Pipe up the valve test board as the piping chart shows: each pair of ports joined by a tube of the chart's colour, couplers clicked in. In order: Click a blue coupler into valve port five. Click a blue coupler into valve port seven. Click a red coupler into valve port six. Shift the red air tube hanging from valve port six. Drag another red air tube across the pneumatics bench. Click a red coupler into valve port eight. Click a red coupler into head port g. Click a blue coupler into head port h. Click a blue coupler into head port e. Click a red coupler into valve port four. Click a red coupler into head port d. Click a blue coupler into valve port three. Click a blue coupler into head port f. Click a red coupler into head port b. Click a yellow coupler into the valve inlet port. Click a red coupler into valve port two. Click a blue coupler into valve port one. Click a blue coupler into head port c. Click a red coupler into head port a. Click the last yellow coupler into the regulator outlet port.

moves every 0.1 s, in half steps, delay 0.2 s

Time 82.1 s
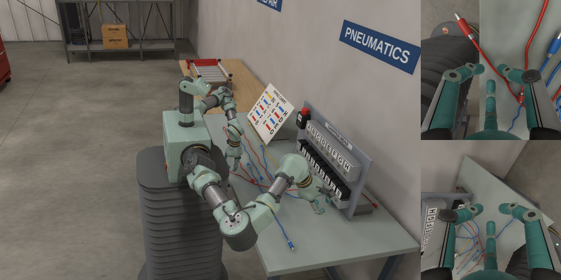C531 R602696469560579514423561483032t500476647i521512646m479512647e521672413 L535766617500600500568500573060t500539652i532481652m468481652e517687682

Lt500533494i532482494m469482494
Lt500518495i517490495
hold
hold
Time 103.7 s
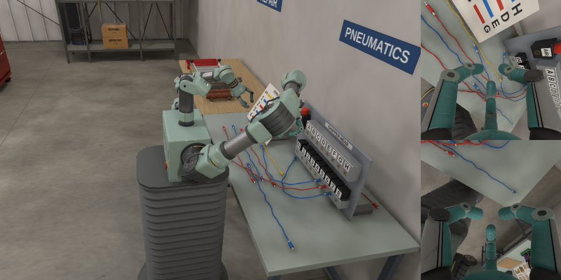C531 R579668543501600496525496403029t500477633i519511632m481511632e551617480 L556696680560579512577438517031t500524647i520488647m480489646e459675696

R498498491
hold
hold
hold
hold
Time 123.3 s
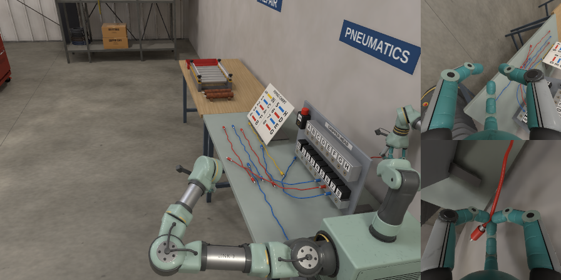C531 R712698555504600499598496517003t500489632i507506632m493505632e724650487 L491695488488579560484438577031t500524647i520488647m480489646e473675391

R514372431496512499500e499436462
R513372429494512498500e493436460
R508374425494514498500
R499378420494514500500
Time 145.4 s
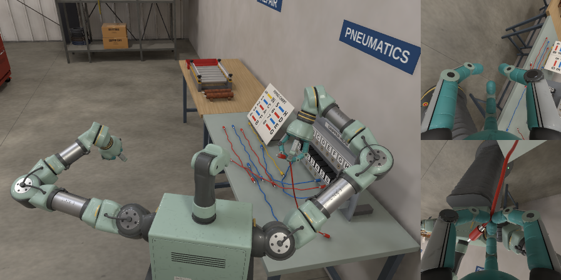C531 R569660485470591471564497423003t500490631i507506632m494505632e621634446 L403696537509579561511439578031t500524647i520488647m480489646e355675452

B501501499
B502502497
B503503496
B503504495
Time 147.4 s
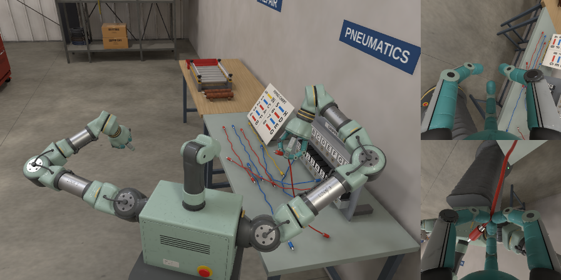C531 R568660489467591474556497417003t500490631i507506632m494505632e616634446 L408695559515579560519439577031t500524647i520488647m480489646e351675479

B502502497
hold
B501500499
B501501499
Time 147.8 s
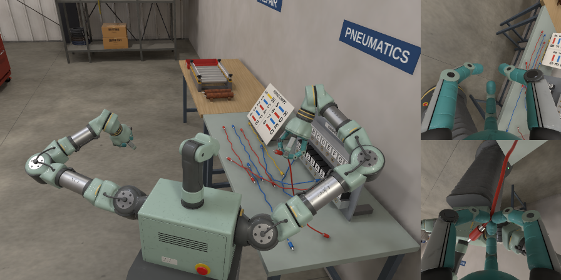C531 R568660490466591474555497416003t500490631i507506632m494505632e615634445 L409695560516579560519438576031t500524647i520488647m480489646e351675482

B502502497
B503504496
B505505494
B506505493
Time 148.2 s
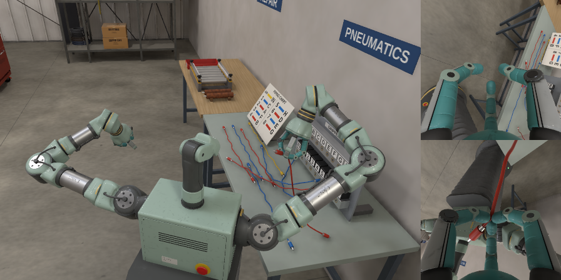C531 R568660489466591475554497416003t500490631i507506632m494505632e615634446 L410695561516579560520438576031t500524647i520488647m480489646e351675483

B506505492
B506506491
B507507490
B508508489
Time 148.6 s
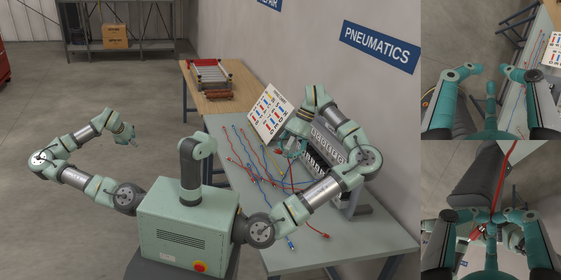C531 R568660491466591475552497415003t500490631i507506632m494505632e614634446 L411696567517579559522439576031t500524647i520488647m480489646e351675489

B508508489
B508508489
B508507489
B508507490
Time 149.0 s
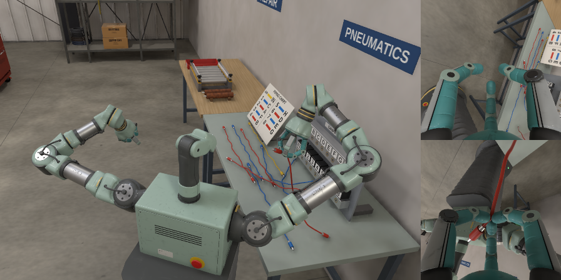C531 R568660492465591476550497414003t500490631i507506632m494505632e612634446 L413695572519579559524438575031t500524647i520488647m480489646e351675497

B508507490
B507507491
B506506491
B505505493
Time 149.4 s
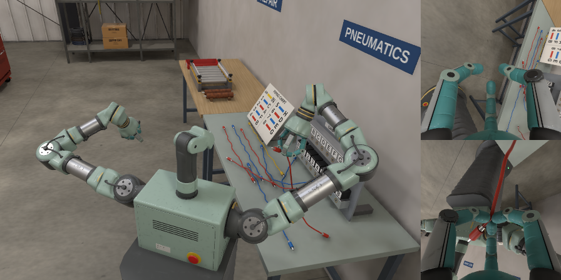C531 R568660494464591478547497412003t500490631i507506632m494505632e611634446 L416695578521579558526438574031t500524647i520488647m480489646e351675505

B505505494
B504504495
B503503496
hold
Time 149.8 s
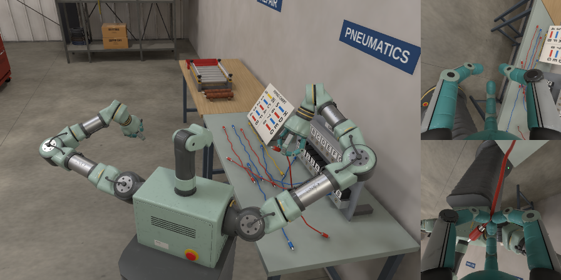C531 R567660495464591478546497411003t500490631i507506632m494505632e610634446 L417695582522579558527438574031t500524647i520488647m480489646e351675510

B501500499
B501500499
B501502497
B502503496
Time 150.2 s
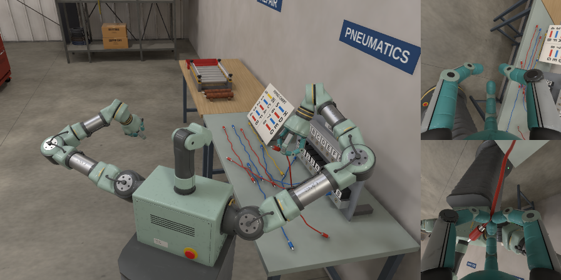C531 R567660495464591478545497411003t500490631i507506632m494505632e609634446 L417695583522579557528438574031t500524647i520488647m480489646e351675511

B504504495
B505505494
B506506492
B507506491
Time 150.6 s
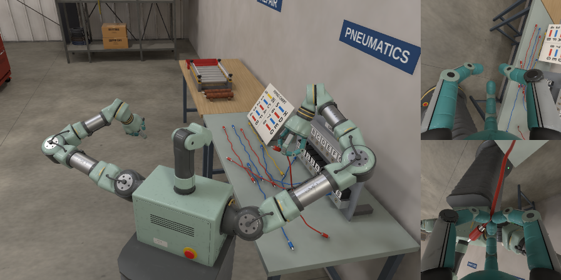C531 R567660495463591479544497410003t500490631i507506632m494505632e609634446 L418695585523579557529438573031t500524647i520488647m480489646e351675515

B507506490
B507507490
B508508489
B508508489
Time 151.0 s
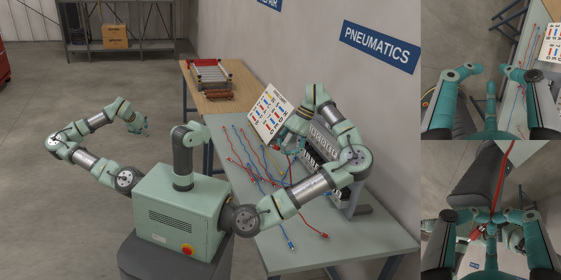C531 R567660497463591480542497409003t500490631i507506632m494505632e607634446 L421696590524579556531439573031t500524647i520488647m480489646e352675522

B508507489
B508507490
B508507490
B507507490
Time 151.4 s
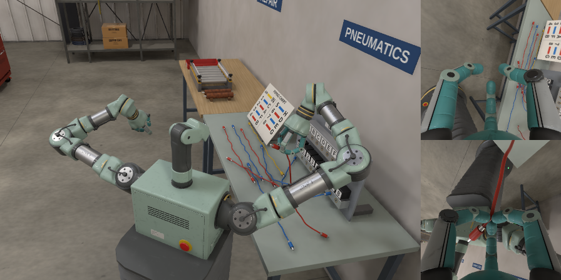C531 R567660498462591481539497408003t500490631i507506632m494505632e606634446 L423695596526579556533438572031t500524647i520488647m480489646e353675530

B506506491
B506506492
B505505493
B504504495
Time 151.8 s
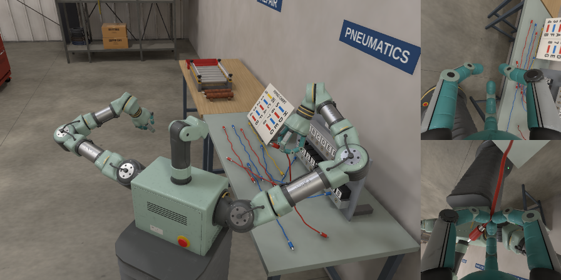C531 R567660499462591482537497407003t500490631i507506632m494505632e604634446 L426695601527579555535439571031t500524647i520488647m480489646e354675536

B503503496
hold
hold
B501501499
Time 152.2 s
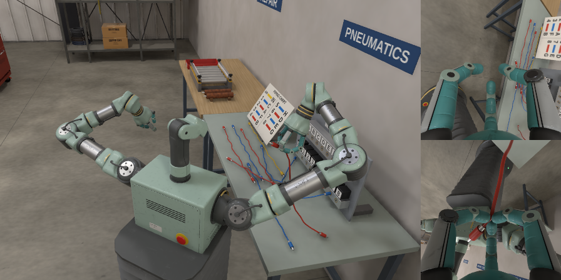C531 R567660500462591482535497406003t500490631i507506632m494505632e604634446 L428695604528579555536438570031t500524647i520488647m480489646e354675539

B502501498
B503502496
B503503495
B504505494
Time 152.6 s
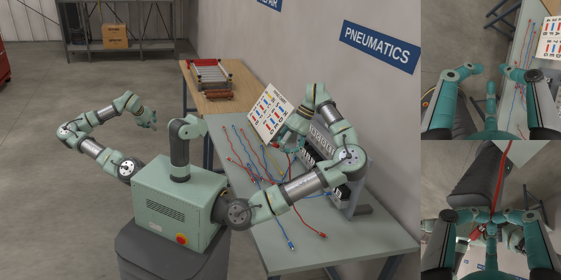C531 R567660500461591483535497406003t500490631i507506632m494505632e604634447 L428695604529579555536438570031t500524647i520488647m480489646e355675541

B505506493
B507506492
B507506491
B507507490
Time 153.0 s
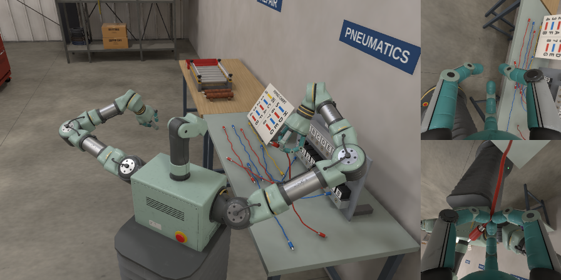C531 R567660501461591483533497406003t500490631i507506632m494505632e602634447 L430695608529579554537438569031t500524647i520488647m480489646e355675546

B508508489
B508508489
B508507489
B508507489
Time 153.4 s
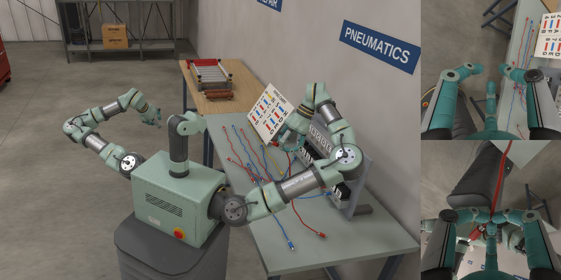C531 R567660502461591485530497405003t500490631i507506632m494505632e601634447 L434695614531579553540438568031t500524647i520488647m480489646e357675554

B508508489
B507507490
B507506491
B506506492
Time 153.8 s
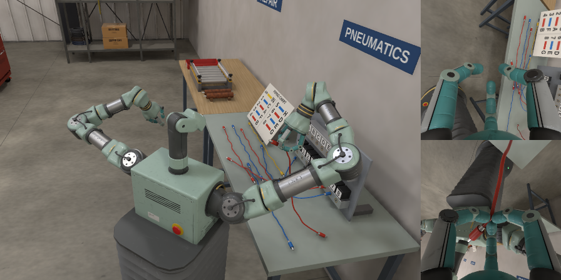C531 R568660504460591486527497404003t500490631i507506632m494505632e599634447 L438695619533579552542438567031t500524647i520488647m480489646e359675561

B505506493
B504504494
B504503496
B503502497
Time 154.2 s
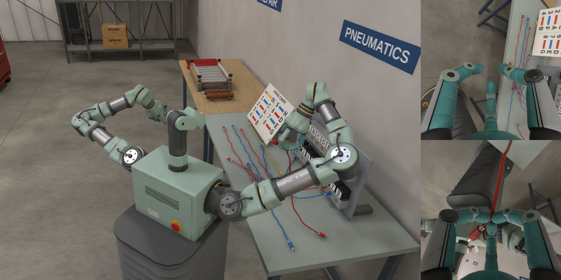C531 R567660505460591487525497403003t500490631i507506632m494505632e598634448 L440695623534579551543438566031t500524647i520488647m480489646e360675566

hold
hold
B501501498
B502502497
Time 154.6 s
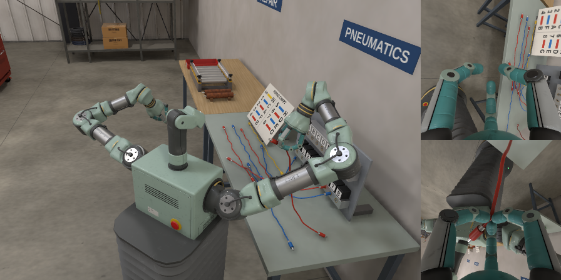C531 R568660505460591487525497403003t500490631i507506632m494505632e598634448 L441695624534579551543438566031t500524647i520488647m480489646e360675568

B503503495
B504504495
B505505493
B506506492
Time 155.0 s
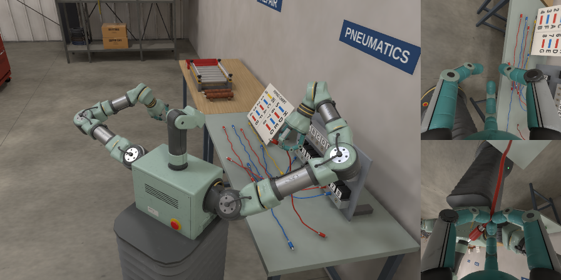C531 R568660505460591487524497403003t500490631i507506632m494505632e598634448 L442695625535579551544438565031t500524647i520488647m480489646e361675571

B507507491
B507507491
B507507490
B508507489
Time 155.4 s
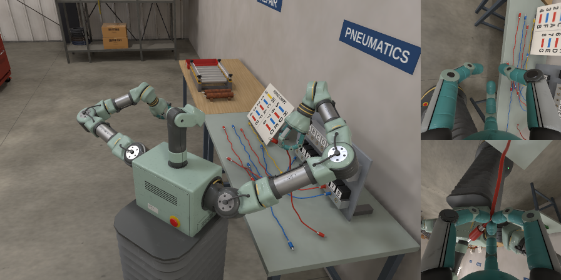C531 R568660507459591488521497402003t500490631i507506632m494505632e596634449 L445695630536579550546438564031t500524647i520488647m480489646e363675577

B508508489
B508508489
B508508489
B508507490
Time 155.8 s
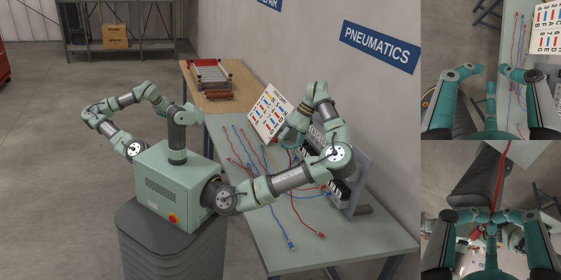C531 R568660508459591489519497402003t500490631i507506632m494505632e595634449 L449695634537579549547438563031t500524647i520488647m480489646e365675585

B507506491
B506506491
B506506492
B505505493
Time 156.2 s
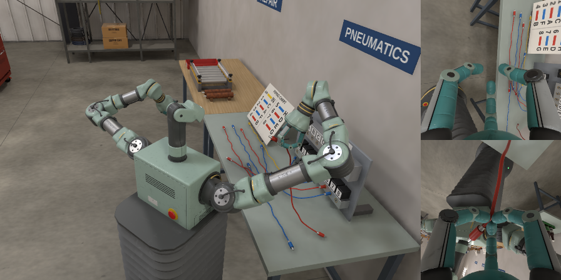C531 R568660509459591490516497401003t500490631i507506632m494505632e593634450 L453696639539579548549439562031t500524647i520488647m480489646e368675591

B504504495
B503503496
B502502497
hold
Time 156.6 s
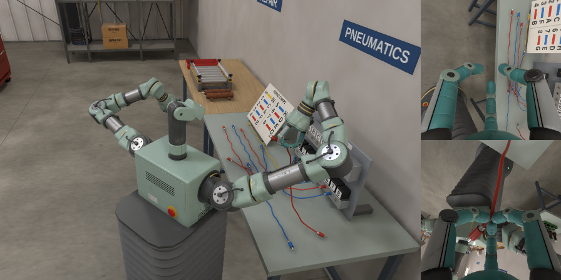C531 R569660510459591491514497401003t500490631i507506632m494505632e593634450 L455695642540579547550438561031t500524647i520488647m480489646e369675595

hold
B501501498
B503502497
B504504495
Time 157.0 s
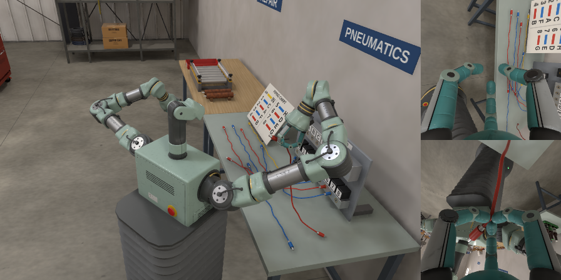C531 R569660510459591491514497401003t500490631i507506632m494505632e592634450 L456695642540579547550438561031t500524647i520488647m480489646e370675596

B505504494
B505505492
B506506492
B507507491
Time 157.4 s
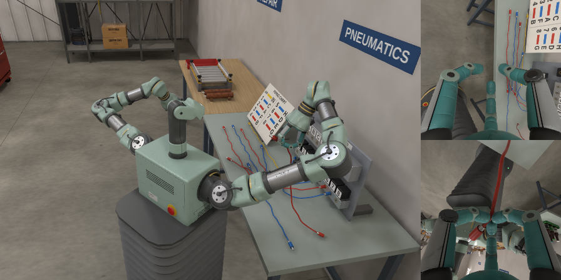C531 R569660511458591492512497401003t500490631i507506632m494505632e592634450 L458695645540579546551438560031t500524647i520488647m480489646e372675600

B508507490
B508507489
B508508489
B508508489
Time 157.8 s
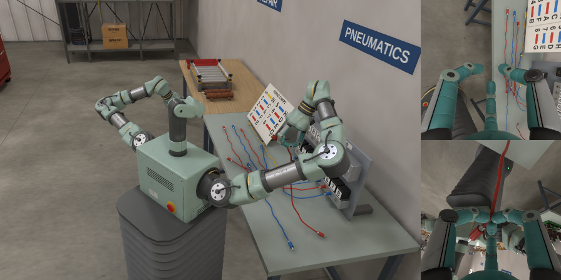C531 R569660512458591493509497400003t500490631i507506632m494505632e590634451 L462695649542579545553438558031t500524647i520488647m480489646e375675607

B508508489
B507507490
B507507490
B507506491
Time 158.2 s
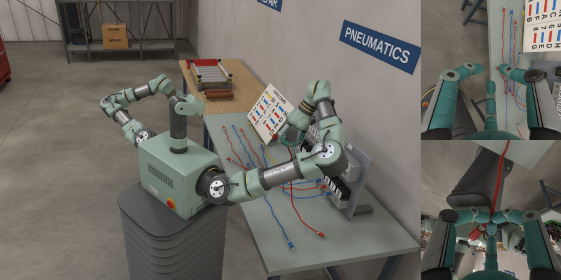C531 R570660514458591495506497400003t500490631i507506632m494505632e589634452 L467695654543579544555439557031t500524647i520488647m480489646e378675614

B506506492
B505505493
B504504494
B504503496
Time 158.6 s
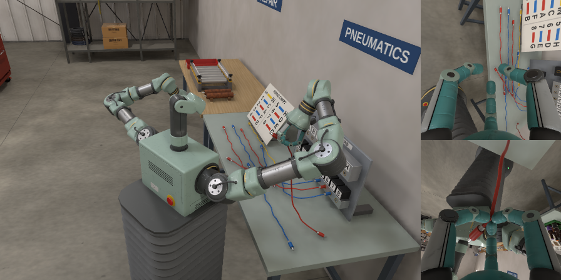C531 R570660514458591496504497400003t500490631i507506632m494505632e588634452 L471695657544579543556438555031t500524647i520488647m480489646e381675620

B502502497
hold
B501501499
B502501499
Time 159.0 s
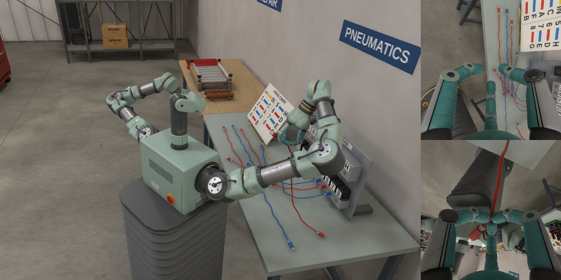C531 R570660515458591496503497400003t500490631i507506632m494505632e587634452 L473696659545579542557439555031t500524647i520488647m480489646e382675622

B502502497
B503503495
B504504494
B505505493
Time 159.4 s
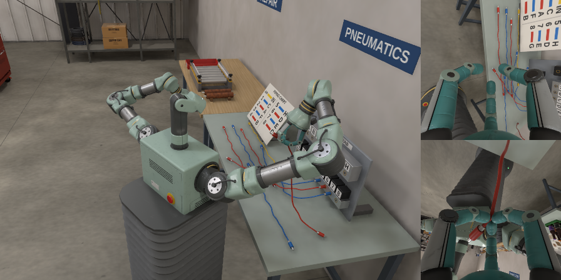C531 R571660515458591496502497400003t500490631i507506632m494505632e587634453 L474695659545579542557438554031t500524647i520488647m480489646e383675624

B506506492
B507507491
B507507490
B508507490
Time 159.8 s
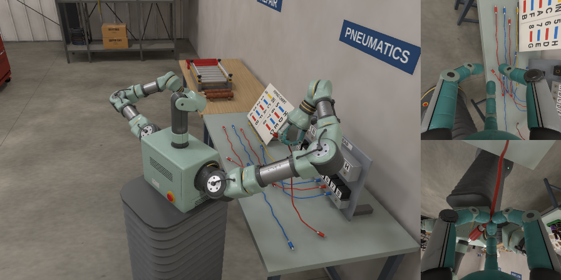C531 R571660516458591497500497400003t500490631i507506632m494505632e586634453 L478695663546579541558438553031t500524647i520488647m480489646e386675629

B508507489
B508508489
B508508489
B508508490
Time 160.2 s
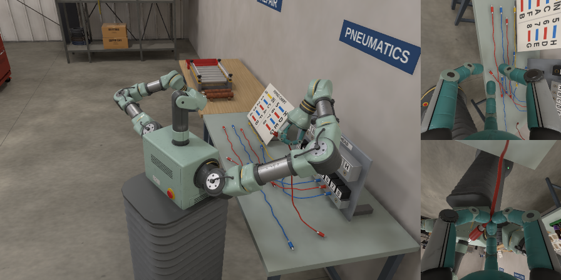C531 R571660517458591498497497400003t500490631i507506632m494505632e585634454 L482695666547579540560438551031t500524647i520488647m480489646e390675636

B507507490
B507507491
B507506491
B506505492
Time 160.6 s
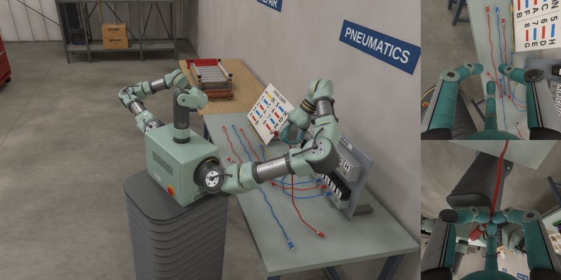C531 R572660519458591500494497400003t500490631i507506632m494505632e583634455 L487696670548579538561438550031t500524647i520488647m480489646e394675642

B504504494
B503503495
B503503496
hold
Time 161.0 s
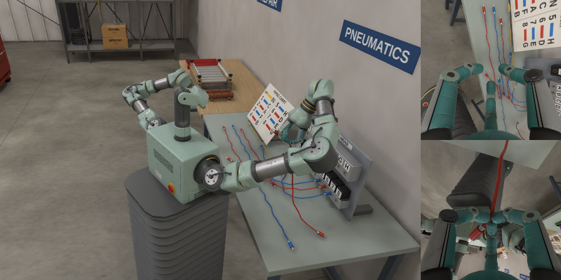C531 R573660519458591500492497400003t500490631i507506632m494505632e583634455 L490696673549579537562439548031t500524647i520488647m480489646e397675646

hold
B501500499
B502502497
B503503496
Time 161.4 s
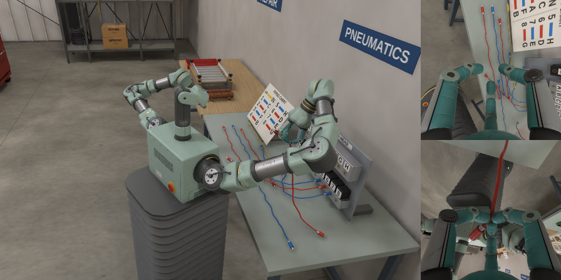C531 R572660520458591501492497400003t500490631i507506632m494505632e582634456 L491695673549579537562438548031t500524647i520488647m480489646e397675647

B504504494
B505505493
B506506492
B507507491
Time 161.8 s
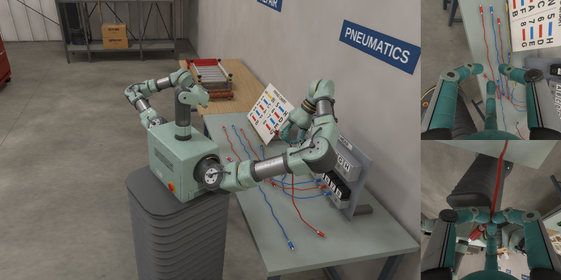C531 R573660520458591501490497401003t500490631i507506632m494505632e582634456 L494695675550579537563438547031t500524647i520488647m480489646e400675650

B508507490
B508507489
B508507489
B508508489
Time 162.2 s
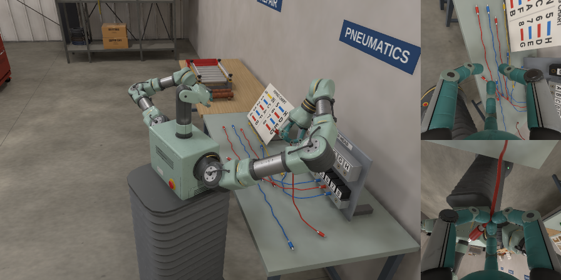C531 R573660521458591502488497401003t500490631i507506632m494505632e581634457 L498695678551579535564438545031t500524647i520488647m480489646e404675656

B508508490
B507507490
B506506491
B506506492
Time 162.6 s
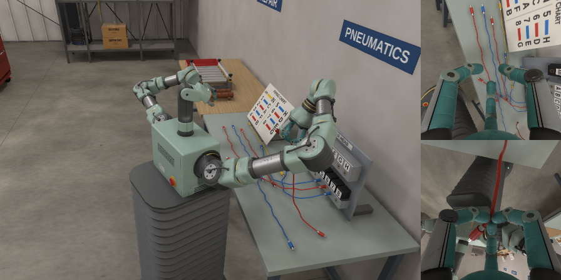C531 R574660522458591504485497401003t500490631i507506632m494505632e579634458 L504695681552579534566438544031t500524647i520488647m480489646e409675662

B505505494
B504504495
B503502496
hold
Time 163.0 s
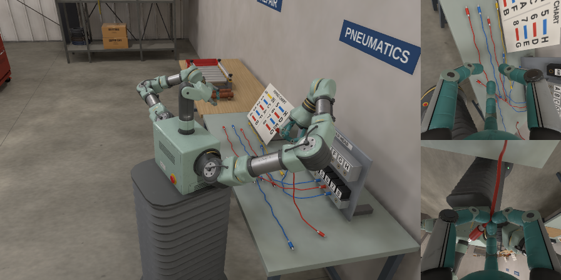C531 R575660523458591505483497402003t500490631i507506632m494505632e579634459 L508695684552579532567438542031t500524647i520488647m480489646e412675666

hold
hold
hold
hold
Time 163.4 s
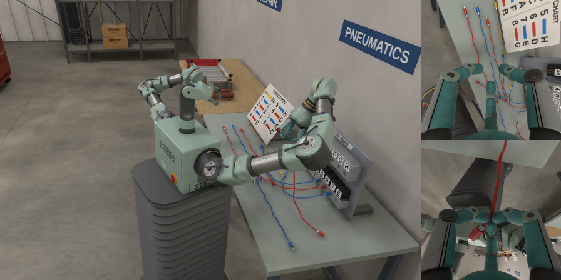C531 R575660523458591505482497402003t500490631i507506632m494505632e579634459 L509695684552579532567438542031t500524647i520488647m480489646e413675667

hold
hold
hold
hold
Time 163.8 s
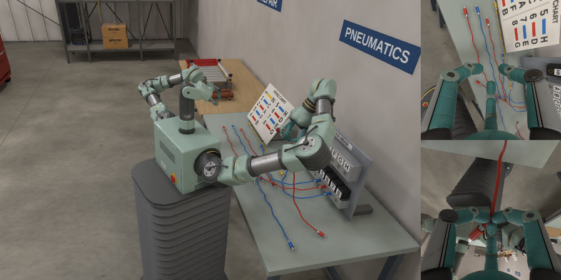C531 R575660523458591505482497402003t500490631i507506632m494505632e579634459 L509695684552579532567438542031t500524647i520488647m480489646e413675667

hold
R490512514501502498500
R483530535499506498500
R473554563499510496500
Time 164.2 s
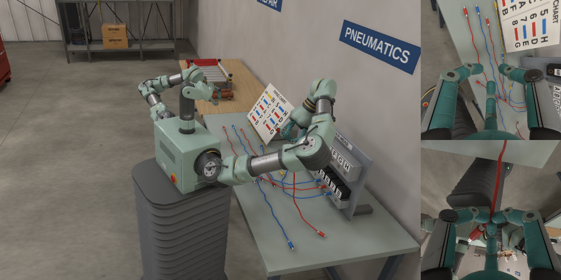C531 R575660523458591505482497402003t500490631i507506632m494505632e579634459 L509695684552579532567438542031t500524647i520488647m480489646e413675667

R464570583498514493500
R458580596498518491500
R455584599497520489500
R455584601499520489500e529514576
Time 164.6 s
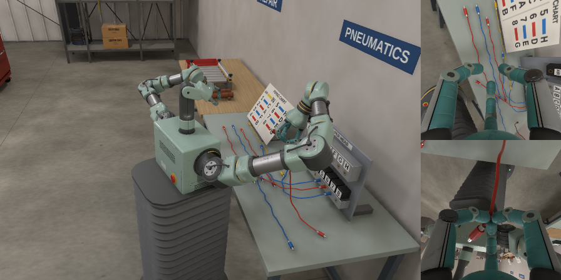C531 R571669533461592506477496403003t500490631i507506632m494505632e584638465 L509695684552579532567438542031t500524647i520488647m480489646e413675667

R455586601499520489500e525510583
R455586601499520489500
R455586601497520489500
R455588601497520489500
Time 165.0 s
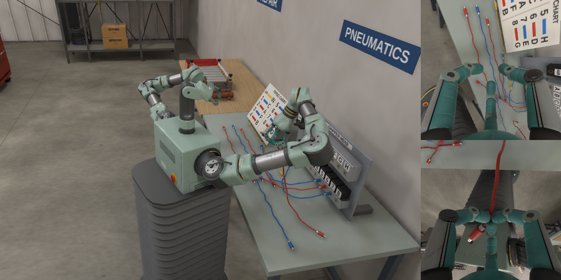C531 R564684551468594508465496406002t500490631i507506632m494505632e588639477 L509695684552579532567438542031t500524647i520488647m480489646e413675667

R457590602497520489500
R458594598497520489500
R462596593497522491500
R465602588497522491500
